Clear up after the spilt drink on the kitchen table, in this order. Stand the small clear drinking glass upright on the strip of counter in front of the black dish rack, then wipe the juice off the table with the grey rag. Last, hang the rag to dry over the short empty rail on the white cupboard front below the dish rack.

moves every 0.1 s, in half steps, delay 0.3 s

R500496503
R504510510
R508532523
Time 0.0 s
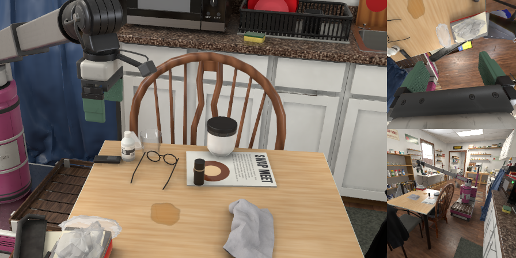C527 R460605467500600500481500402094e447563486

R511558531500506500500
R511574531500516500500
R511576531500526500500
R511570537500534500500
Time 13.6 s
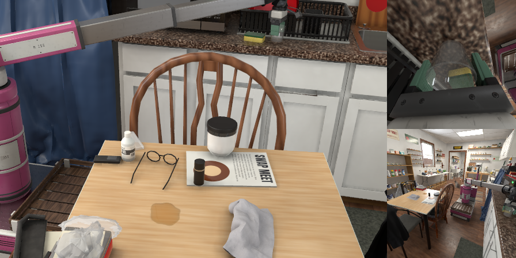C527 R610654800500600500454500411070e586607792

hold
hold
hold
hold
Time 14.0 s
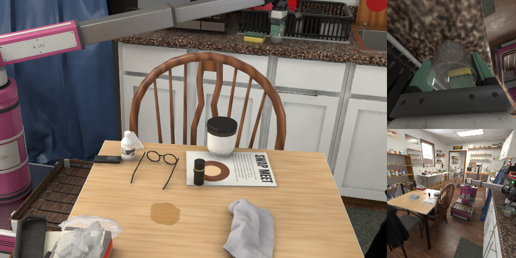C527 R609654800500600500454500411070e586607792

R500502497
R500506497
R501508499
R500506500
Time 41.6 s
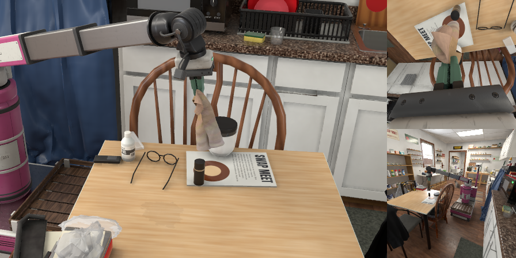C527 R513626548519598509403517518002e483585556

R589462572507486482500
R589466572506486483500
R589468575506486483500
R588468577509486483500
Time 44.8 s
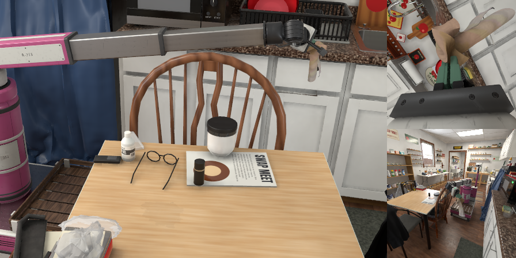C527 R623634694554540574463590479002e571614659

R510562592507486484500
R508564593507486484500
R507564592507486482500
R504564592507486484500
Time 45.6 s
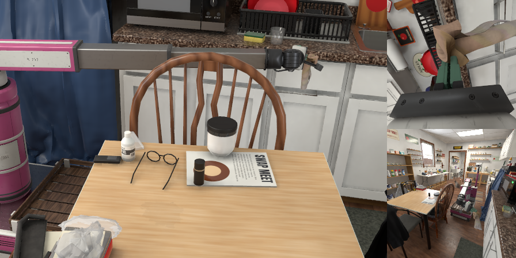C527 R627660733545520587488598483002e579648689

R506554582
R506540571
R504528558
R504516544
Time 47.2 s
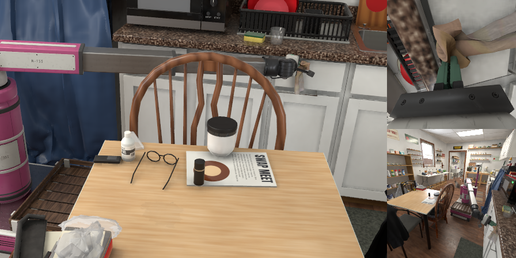C527 R631682776544518588491598485002e585671730

R499496496
hold
hold
hold
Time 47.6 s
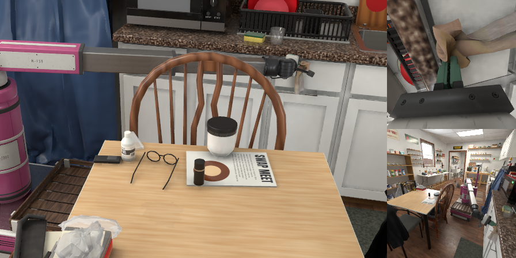C527 R631682776544518588491598485002e585671730

hold
hold
hold
hold
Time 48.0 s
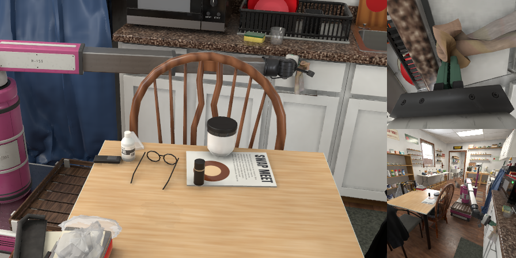C527 R631682775544518588491598485002e585671730

hold
hold
R497500508492500503500
R494504520484500507500
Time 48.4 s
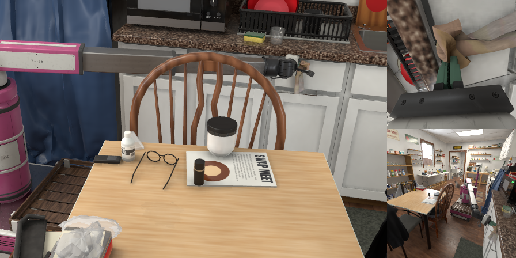C527 R631682775544518588491598485002e585671730

R486504523482500507500
R480504517484500507500
R476502513489500506500
R476502510490500504500
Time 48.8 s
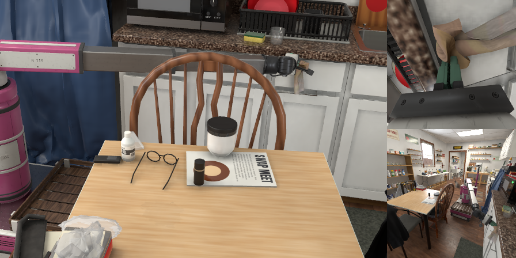C527 R630683778543525587488597478002e585669732

R484500504
hold
hold
hold
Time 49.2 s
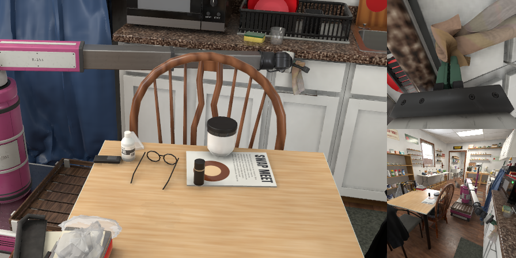C527 R626684780542534584485594470002e581665736

hold
hold
hold
R500494500514498494500
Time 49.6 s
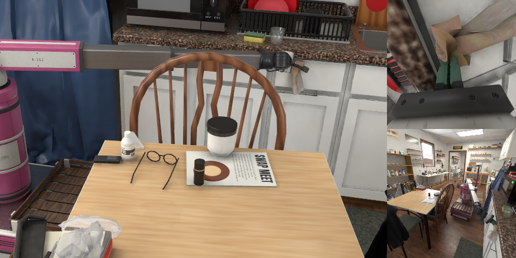C527 R626684780542534584485594469002e580665736

R501492499527498487500
R504490499535500482500
R503488500537500483500
R503490500537500483500
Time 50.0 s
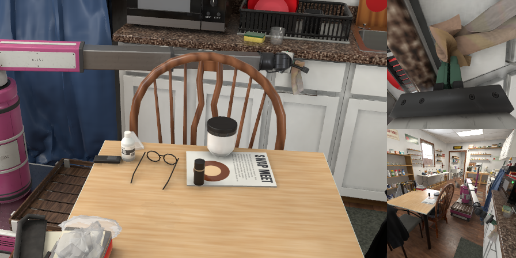C527 R626683780542528586487596475002e580666736

R503492497535500482500
R504492496535500482500
R507492496537500483500
R507494496537500483500
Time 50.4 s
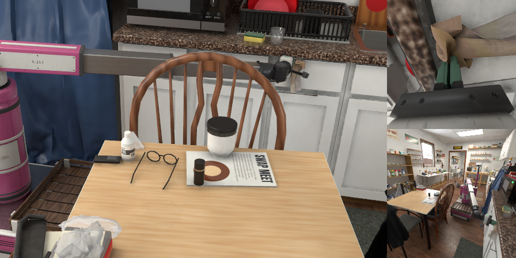C527 R626682780544500590499600500002e580677734

R506494497533500485500
R503494497520500489500
hold
hold
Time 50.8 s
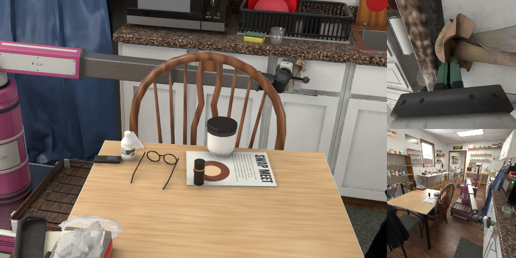C527 R628681780543472586512596525002e582689735

hold
hold
hold
hold
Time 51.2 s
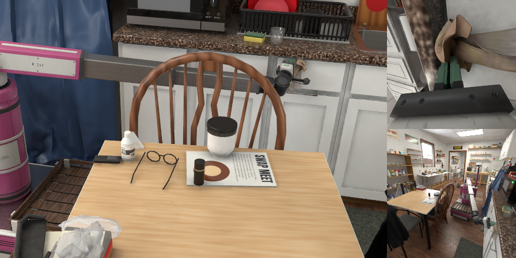C527 R628681780542466584515594530002e583693735

hold
hold
hold
hold
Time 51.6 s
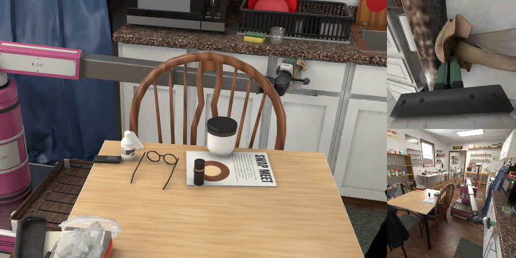C527 R628681780542466584515594530002e583693735

hold
hold
hold
hold
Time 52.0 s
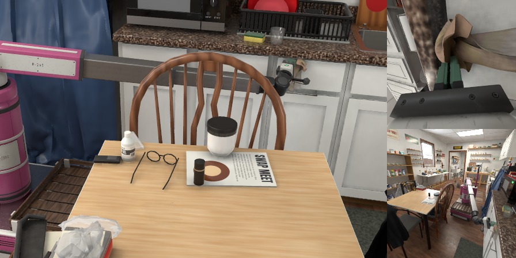C527 R628681780542466585515594530002e583693735

hold
R500510500
R500524500499500501500
R501532501
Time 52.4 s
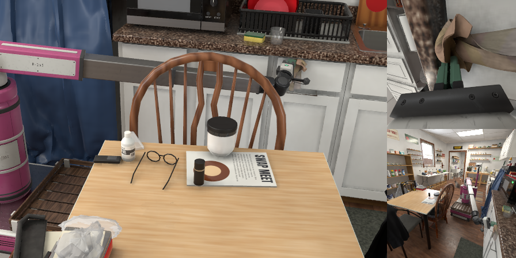C527 R628681780542466585515594530002e583693735

R503530500496500501500
R501528499489500506500
R503526497482500510500
R503524497476500513500
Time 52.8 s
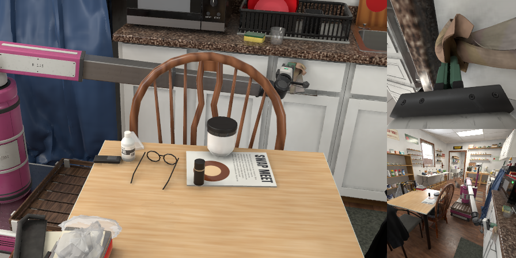C527 R628687780542467585514595529002e583697736

R503522497469500514500
R500520497466500517500
R501522496466500517500
R501524493466500517500
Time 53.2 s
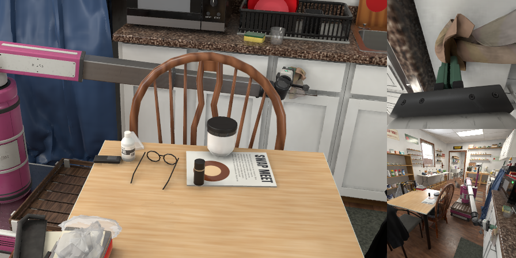C527 R629693780543483588507598516002e583697734

R501522490466500517500
R499520487467500515500
R499522484467500515500
R496526473466500517500
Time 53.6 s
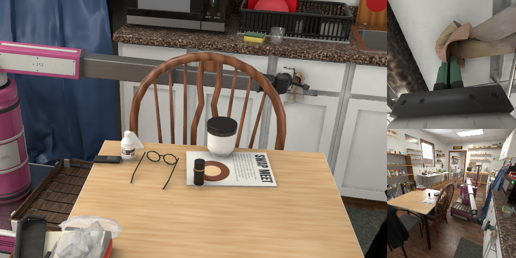C527 R629698779544510589495600491002e583690733

R493530465466500517500
R492532458467500515500
R492532458467500515500
R492532463473500513500
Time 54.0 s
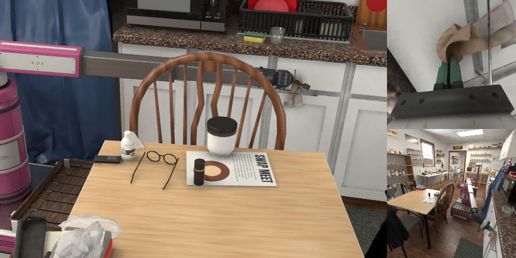C527 R628703775541535584484594468002e584683732

R494534472483500508500
R496538482493500504500
R499538487
R497538492
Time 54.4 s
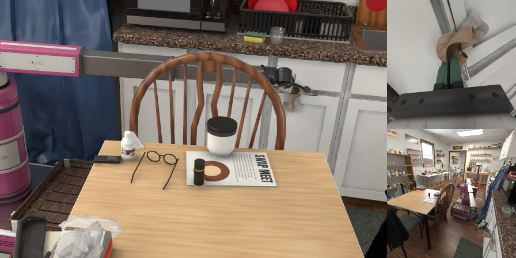C527 R627711767537555575475583450002e584680729

R499532493
R499518496
hold
hold
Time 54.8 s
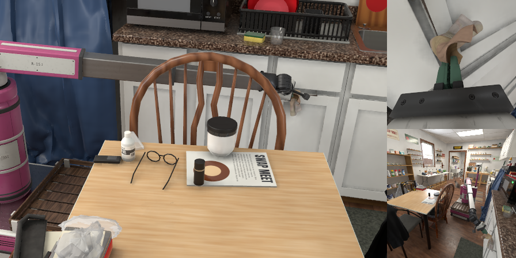C527 R626719765536557574474582449002e584686727

hold
hold
hold
hold
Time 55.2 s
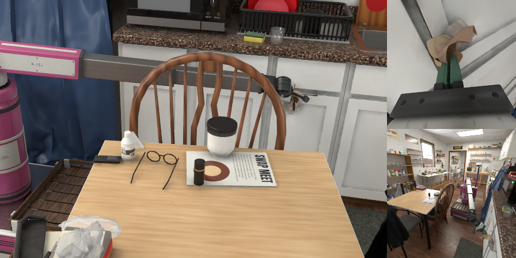C527 R626721764536557574474582449002e584688726

hold
hold
hold
hold
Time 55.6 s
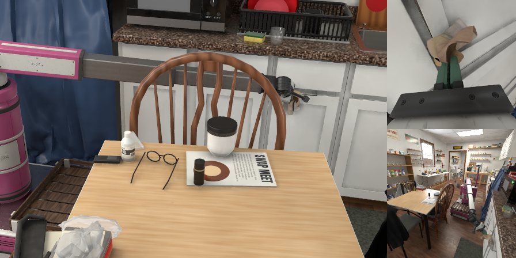C527 R626721764536557574474582449002e584688726

hold
hold
hold
hold
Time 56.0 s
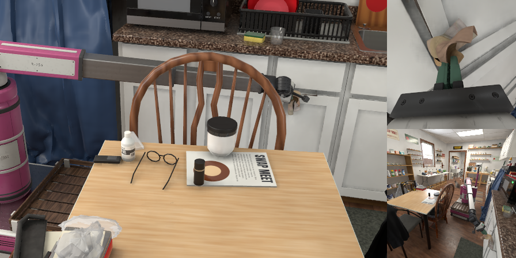C527 R626720764536557574474582449002e584688726

hold
hold
hold
hold
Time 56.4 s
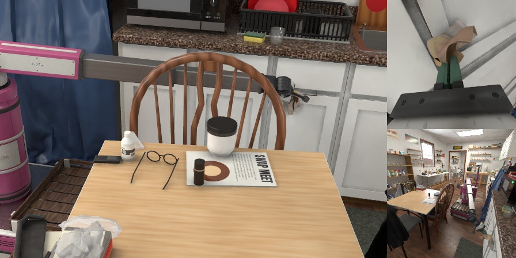C527 R626720764536557574474582449002e584688726

hold
hold
hold
hold
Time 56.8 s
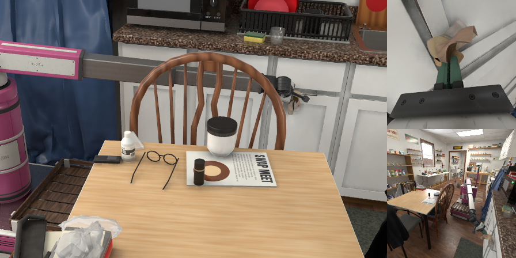C527 R626720764536557574474582449002e584688726

hold
R500498500500500500536
hold
hold
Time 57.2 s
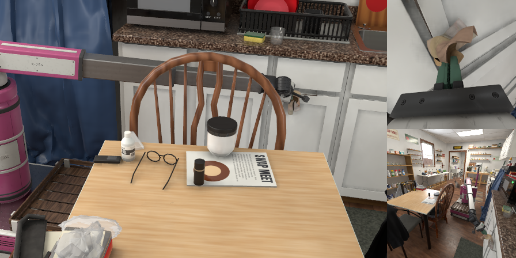C527 R626720764536557574474582449002e584688726

R500498497
hold
hold
hold
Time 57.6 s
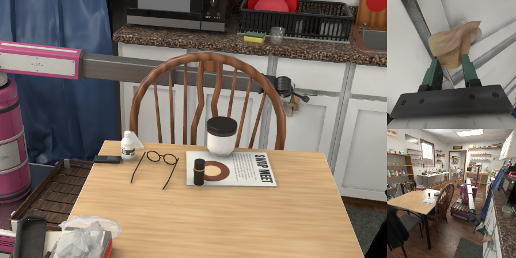C527 R626721764536557574474582449038e584688726

hold
hold
hold
R497496497500500500506
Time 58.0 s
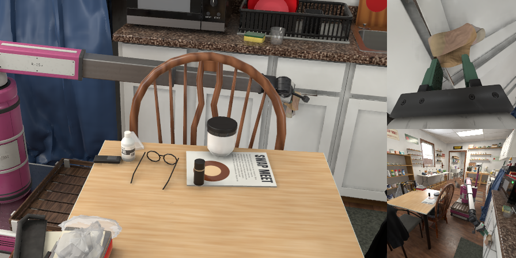C527 R626721764536557574474582449038e584688726

R487494484
R475492469500502500518
R465490462504508496500
R459488462510514493522
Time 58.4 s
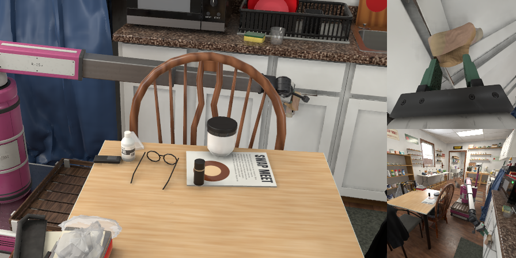C527 R626721764536557574474582449044e584688726

R452488460516522490500
R445488459518528487512
R446490466517526489500
R456492473514520492500
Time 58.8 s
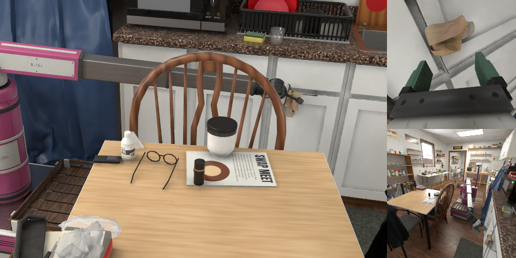C527 R618719757543553573474585454082e575688720

R476494484507512496500
hold
hold
hold
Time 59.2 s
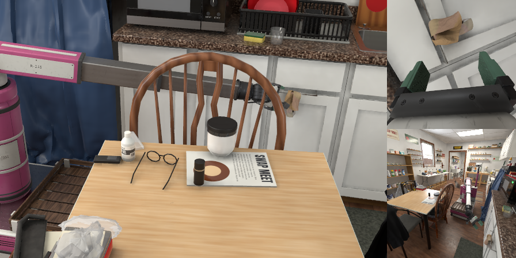C527 R608717750558541570474591468094e557692715

hold
hold
hold
R499498501
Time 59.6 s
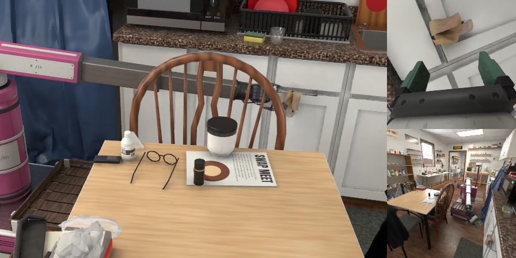C527 R608717750559541569473591469094e555692715

hold
hold
hold
hold
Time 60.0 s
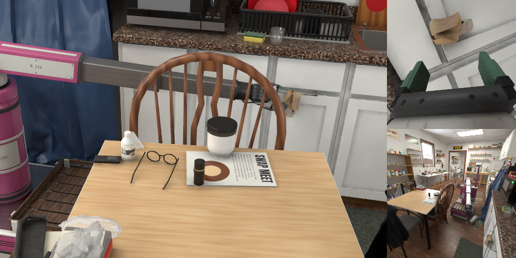C527 R608717750559541569473591469094e555692715

hold
hold
hold
hold
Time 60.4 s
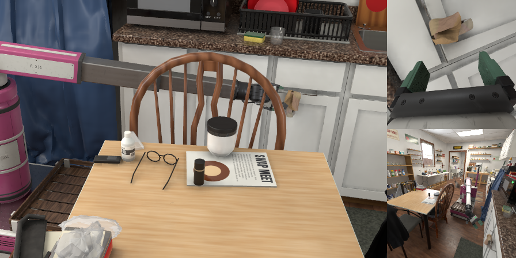C527 R608717750559541569473591469094e555692715

hold
hold
hold
hold
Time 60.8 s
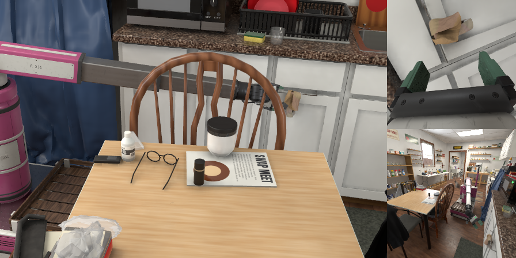C527 R608717750559541569473591469094e555692715

hold
hold
hold
hold
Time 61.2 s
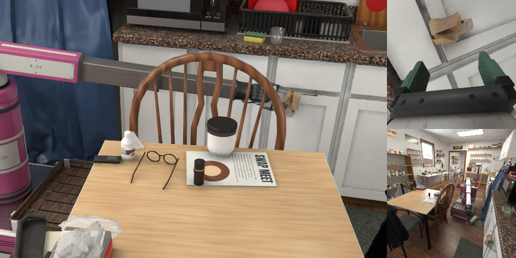C527 R608717750559541569473591469094e555692715

hold
hold
hold
hold
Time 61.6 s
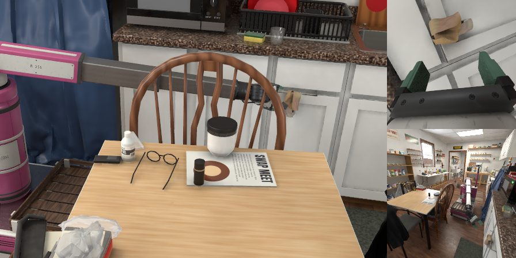C527 R608717750559541569473591469094e555692715

done
